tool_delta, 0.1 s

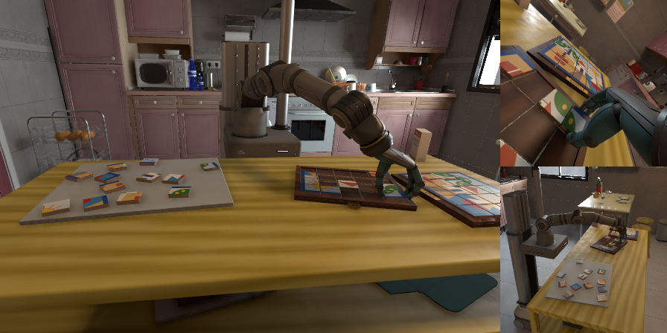R 330 250 548, 8 100 0, 98 -8 -18, 41, tips 12 11 105, 18 65 106, 3 65 105. Base. Camera 1095, 1 33 94, 100 -2 0

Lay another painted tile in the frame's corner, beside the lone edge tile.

R500500501500500500502t500499500i500501500m500502500 B500500500
